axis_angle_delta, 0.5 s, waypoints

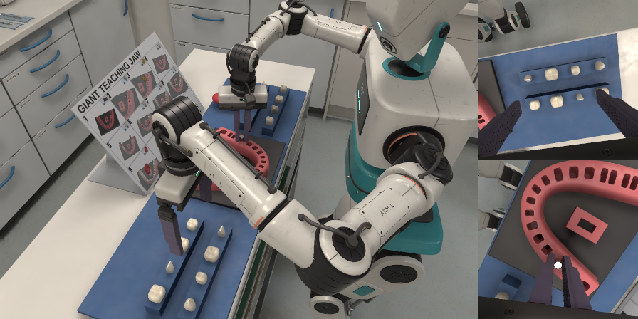R 445 -30 72, 1 -1 -100, 97 23 1, 14. L 474 365 182, 0 0 -100, 16 99 0, 128. Base. Camera 298 786 799, 13 -70 -70, -98 -19 0

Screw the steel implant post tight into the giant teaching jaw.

right position: 0.1 0.0 0.0; rotation: 0.00 -0.01 -1.00 9.9; gripper: 0.8
left position: 0.0 0.0 0.1
base: 0.0 0.0 0.0
